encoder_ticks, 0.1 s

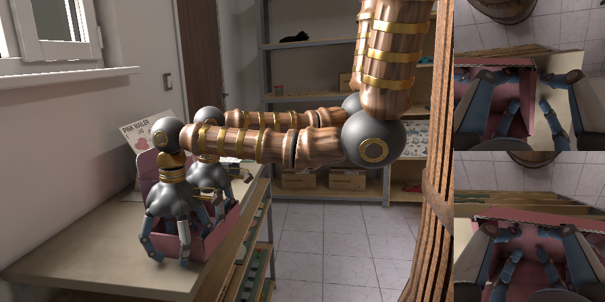R joints -79 4 55 95 -6 -91 -23, 537 -21 24, 12 1 -99, 68 73 9, 52, tips 0 -36 179, 37 1 179, 0 36 179, -36 0 179. L joints -84 11 80 95 -13 -94 -48, 558 130 22, 4 2 -100, -64 77 -1, 70, tips 0 45 179, 44 3 178, 0 -45 179, -45 0 179. Torso joints 578. Base. Camera 202 806 454, 29 -92 -25, -96 -28 -8
1145,2093,2674,3134,1983,1012,1784,52,0,-36,179,37,1,179,0,36,179,-36,0,179,1097,2178,2956,3124,1903,976,1501,70,0,45,179,44,3,178,0,-45,179,-45,0,179,578,0,0,2048

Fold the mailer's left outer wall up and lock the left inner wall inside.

1143,2092,2673,3124,1981,1025,1787,59,0,-43,182,46,3,181,0,36,178,-36,0,179,1105,2180,2952,3119,1897,981,1498,61,0,40,178,40,0,177,0,-38,177,-38,0,177,577,0,0,2048
